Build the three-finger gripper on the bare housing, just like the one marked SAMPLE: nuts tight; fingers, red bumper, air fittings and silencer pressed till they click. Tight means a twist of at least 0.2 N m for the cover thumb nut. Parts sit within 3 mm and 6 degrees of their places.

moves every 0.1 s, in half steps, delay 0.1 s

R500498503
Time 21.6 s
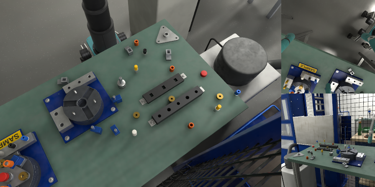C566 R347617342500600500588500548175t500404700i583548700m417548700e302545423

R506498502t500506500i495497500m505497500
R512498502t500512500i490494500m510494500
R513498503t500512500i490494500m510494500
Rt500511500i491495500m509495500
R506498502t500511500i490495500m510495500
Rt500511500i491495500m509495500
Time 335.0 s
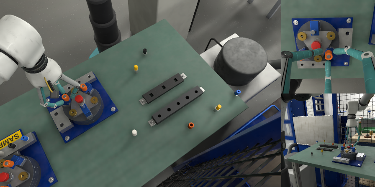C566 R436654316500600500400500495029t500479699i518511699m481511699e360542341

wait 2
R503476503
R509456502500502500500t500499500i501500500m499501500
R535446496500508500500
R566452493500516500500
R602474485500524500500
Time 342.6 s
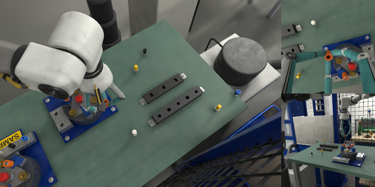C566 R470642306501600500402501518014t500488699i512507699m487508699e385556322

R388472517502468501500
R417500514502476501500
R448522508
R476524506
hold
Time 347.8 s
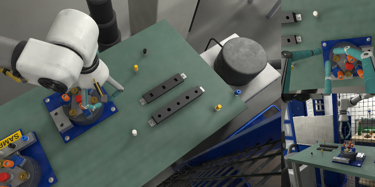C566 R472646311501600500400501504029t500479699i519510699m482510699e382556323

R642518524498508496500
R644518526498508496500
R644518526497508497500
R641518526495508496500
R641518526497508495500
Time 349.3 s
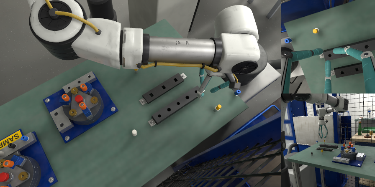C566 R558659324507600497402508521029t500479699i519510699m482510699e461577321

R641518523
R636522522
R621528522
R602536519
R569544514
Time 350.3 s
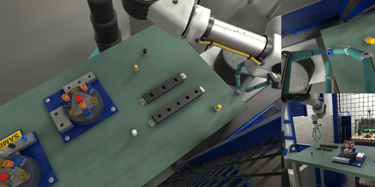C566 R593671330508600496403509523029t500479699i519510699m482510699e500580350

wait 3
R497496503
hold
R496496505
hold
hold
R497496503
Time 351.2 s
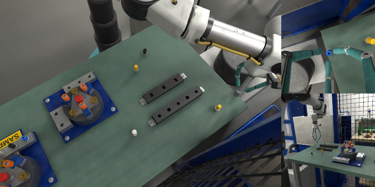C566 R593671330509600496403509523029t500479699i519510699m482510699e500580350

hold
R497498503
R497510503
R496524505
R496532505
R496532505
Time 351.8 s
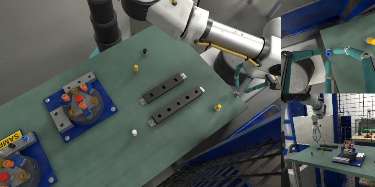C566 R592674330509600496403509523029t500479699i519510699m482510699e500581351

hold
R497510503
hold
Rt500502500i497499500m502499500
Rt500507500i495498500m504498500
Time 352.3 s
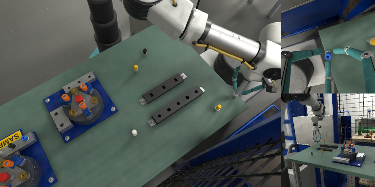C566 R592678330509600496403509523029t500479699i519510699m482510699e501583353

Rt500509500m504498500
Rt500504500i496498500m504498500
Rt500503500i496498500m504498500
Ri497498499m503498499
Rt500507498i492496497m507496497
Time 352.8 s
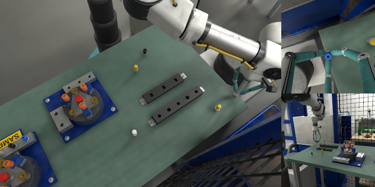C566 R592678330509600496403509523014t500487699i512507700m488507699e501583353

Rt500510496i488493495m512493495
Rt500510496i488493495m512493495
Rt500509497m512493495
hold
Ri488493495
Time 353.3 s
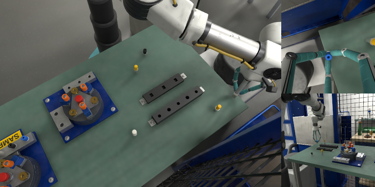C566 R592678330509600496403509523011t500490698i511507699m489506699e501583353

hold
hold
R493476505
R484458507
R457446508
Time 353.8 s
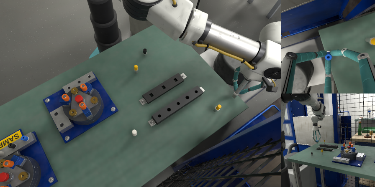C566 R592676330509600496403509523011t500490698i511507698m489506698e501583352

R426450510m513494495
R393460514
R371470519
R357478523
R353482524
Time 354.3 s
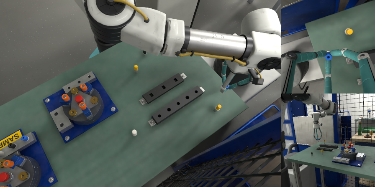C566 R576668332510599495403511523011t500490698i511507699m489507698e483581334

R352484526502502501500
R353482524
R353482524
R353482524
R354482523
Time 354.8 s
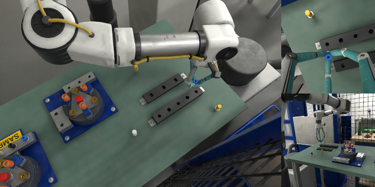C566 R547665335510599495403511523011t500490698i511507699m489507698e456580320

R354482523
R354484523e369470480
R354482523e370462486
R354482523
R354482523
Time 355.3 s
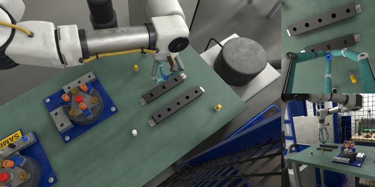C566 R518662339510599495403511523011t500490698i511507699m489507698e430575314

R353484524
R353484524502502501500
R356482524
R356482524
R356482524
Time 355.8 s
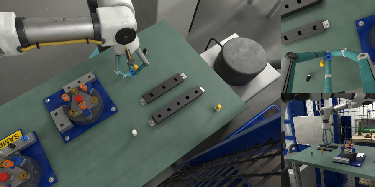C566 R488659342510599495404511524011t500490698i511507699m489507698e403567316

R356482524
R357484523
R360486522i487494495m513494495
R372496520e383424584
R389510519
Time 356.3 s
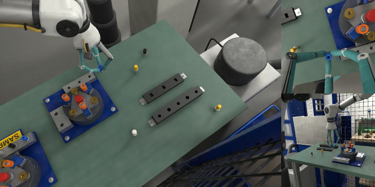C566 R460657346510599495404511524011t500490698i511507699m489507699e376553327

R422526515502502501500
R451536511
R476530506
R492518503
hold
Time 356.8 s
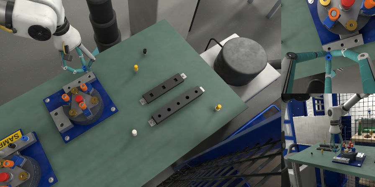C566 R447662348509599496404510525011t500490698i510507699m489507699e365545335

hold
hold
hold
Rt500507498m514495495
R503498503
R504500501
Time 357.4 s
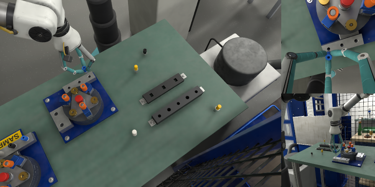C566 R446663348509600496404510525011t500490698i511507699m489507699e365545335

hold
hold
hold
hold
R503510503499500502500
R505522504
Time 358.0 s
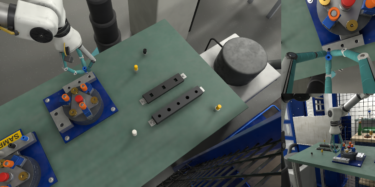C566 R447663347509600496404510525011t500490698i511507699m489507699e366546335

R505532504500500503500
R503532503
R500526503
R500520503
R500516503
